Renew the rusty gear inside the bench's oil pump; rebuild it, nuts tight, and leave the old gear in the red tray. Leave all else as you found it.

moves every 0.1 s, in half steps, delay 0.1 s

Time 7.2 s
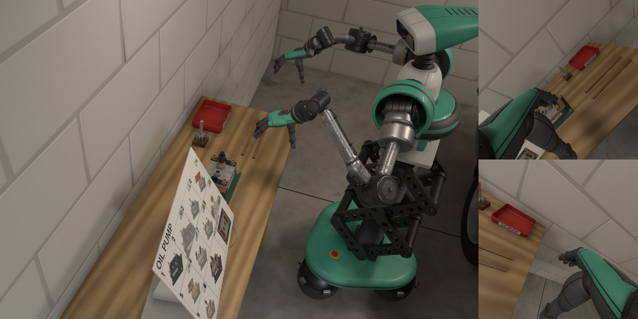C542 R575739646501600500412500547096t515488623i521606624m504606625r487607622l472604602e649719696 L555732537500600500589500454096t515512623i521394624m504394625r487393622l472396602e631738492

hold
Rm500498500
Ri498500500m500481499r500489501l500498501
Ri496500500m500456485r500458494l502476507
Ri495500500m502444462r502436467l506446496
Rm502458456r503448447l507438468
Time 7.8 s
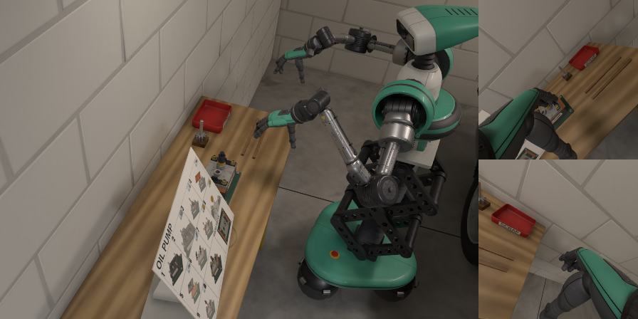C542 R575739646501600500412500547086t515488623i518605624m504573618r487578620l473590608e649719696 L555732537500600500589500454096t515512623i521394624m504394625r487393622l472396602e631738492

Ri498500500m502481468r502475456l504462454
Rr501496479l502488462
Rm500499494r500500495l500500484
Ri500499500m500500495r500501495l501500494
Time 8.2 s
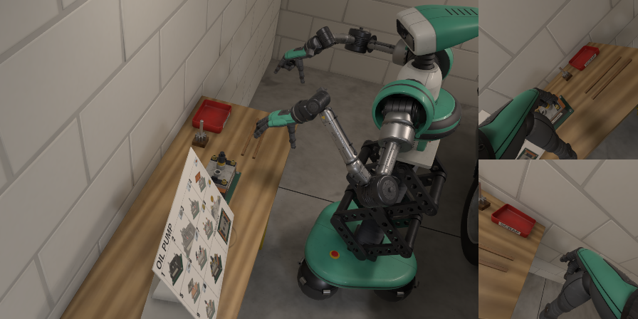C542 R575739646500600500412500547071t515488623i516605624m506543578r490539571l478539563e649719696 L555732537500600500589500454096t515512623i521394624m504394625r487393622l472396602e631738492

R512498507t500506501i499494501e507494510
R527496515t500511501i499489501e519484527
R545492524t500512501i500485501e532470544
R557492531t500513500i500486500e542468550
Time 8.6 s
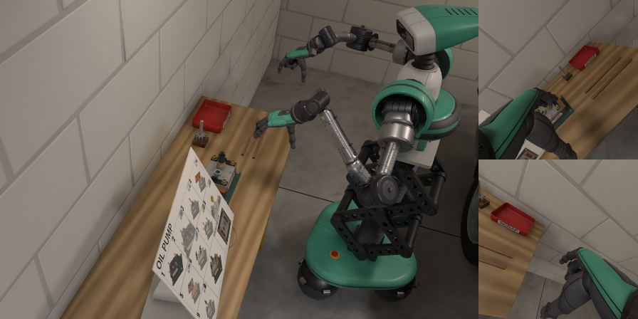C542 R579739648500600500412500547059t515496624i515596625m506543574r490540567l479539559e651717698 L555733537500600500589500454096t515512623i521394624m504394625r487393622l472396602e631738492

R564490535t500513500i500487500e550480551
R568492539t500513500i500488500e554488549
R572492540t500513500i500487500e562480549
R576490542t500512500i500488500e568480549
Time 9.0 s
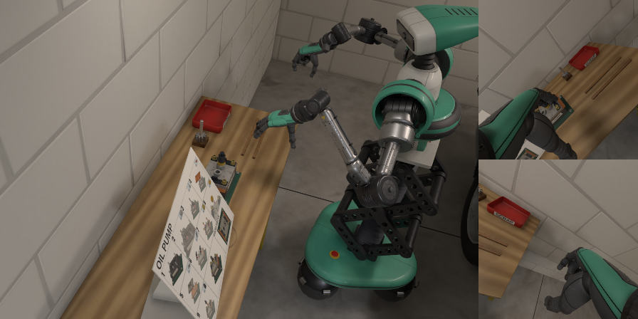C542 R592737655500600500412500547035t515511624i515579625m506543574r490540567l479539559e661713708 L555732537500600500589500454096t515512623i521394624m504394625r487393622l472396602e631738492

R576488542t500510500i500493500
R576492542t500509500i500495500
R570490540t500502499i500494499
R566490535t502517495i503478494m500500498r500500498l500501498 L500498500
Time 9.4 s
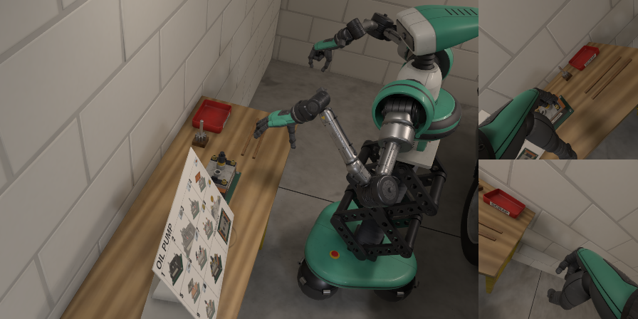C542 R607735663500600500412500547018t515523624i515570625m506543574r490540567l479539559e675710718 L555732537500600500589500454096t515512623i521394624m504394625r487393622l472396602e630738492

R559492531t500502500i500499500m500500501r500500499l500500501
R549494526t501514497i502489497m500500499r500501498l500500499
R533496520t499494502i498511503m500500501r500500501l500500501
hold
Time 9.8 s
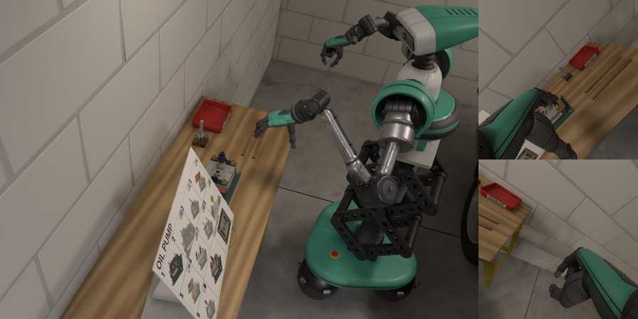C542 R618734669500600500412500547002t516533622i517558623m506543573r490540565l479539559e689710723 L555732537500600500589500454096t515512623i521394624m504394625r487393622l472396602e630738492

Rt499492502r500500501
hold
hold
R502494500 L502494500
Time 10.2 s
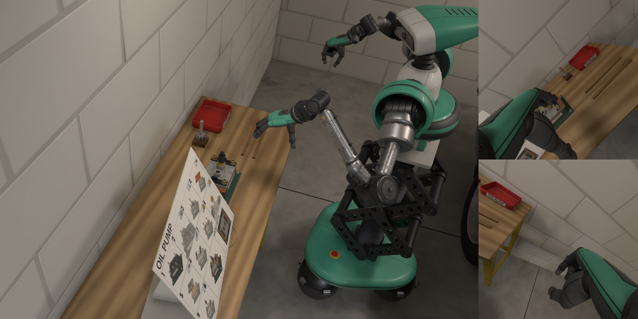C542 R619734670501600500412500547014t515526624i515568625m506543574r490540566l479539559e691710723 L555732537500600500589500454096t515512623i521394624m504394625r487393622l472396602e630738492

R502482500e502486498 L502482500e496496508
R502466500e506472494 L502468500e494484510
R500452498502500502500e508458492 L502454498500500502500e496470510
R502446498e506452492 L502446498e494460506
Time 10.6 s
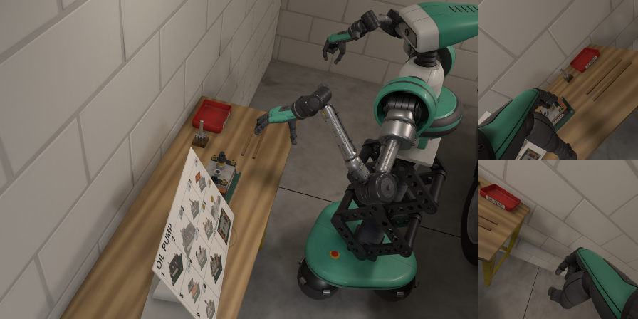C542 R619729670500600500412500547014t515526624i515568625m506543574r490540566l479539559e691707723 L555727537500600500589500454096t515512623i521394624m504394625r487393622l472396602e629736493

R502444498e506452492 L502442500e492456506
R500452500e508454494 L500450500e496456504
R498454502e508454494 L500454500e500458502
R500460502e510456495 L500460500e502460502
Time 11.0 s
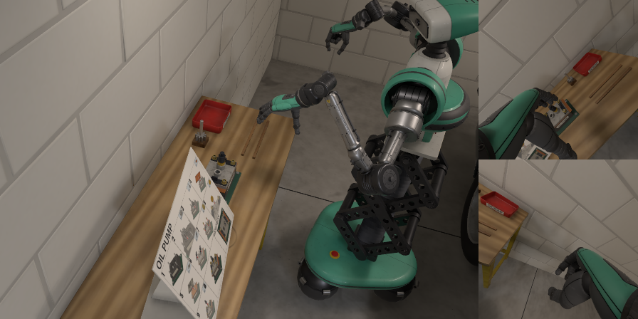C542 R620718670500600501412499547014t515526624i515568625m506543574r490540566l479539559e692697721 L556716537499600500589500454096t515512623i521394624m504394625r487393622l472396602e628727494

R500456500e508456494 L500458500e500458504
R500454500e508454494 L500456500e500458504
R500456500e508454494 L500456502e500458504
R500460500e508456496 L500458502e500458504
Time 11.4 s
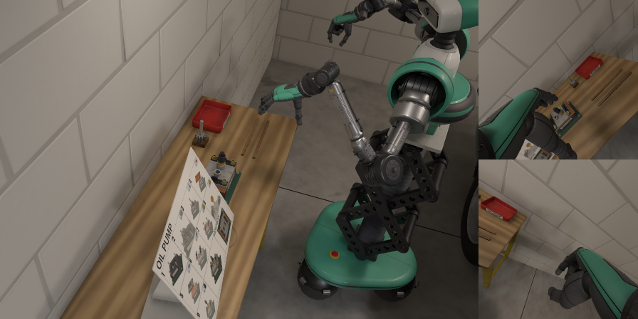C542 R619708670500600501412499547014t515526624i515568625m506543574r490540566l479539559e694688720 L556707537499600500589500454096t515512623i521394624m504394625r487393622l472396602e628719494

R500458500e506456496 L498458500e498458504
R498458500498500500500e504458496 L498460500e498462506
R498468500e506464496 L500468500e500470508
R500482500e506474498 L500480502e501480510
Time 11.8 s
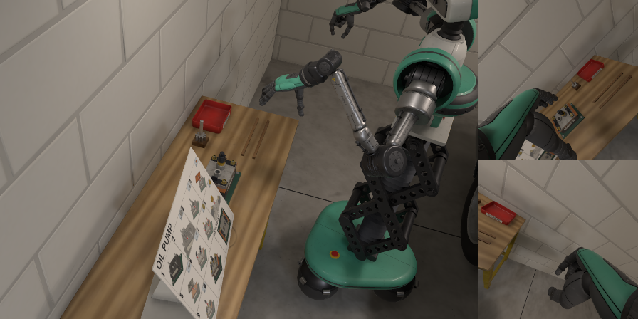C542 R619700670500600500412500547014t515526624i515568625m506543574r490540566l479539559e695679719 L555699537500600500589500454096t515512623i521394624m504394625r487393622l472396602e628710495

Le502494508
R500500502
L500502500500500498500
hold
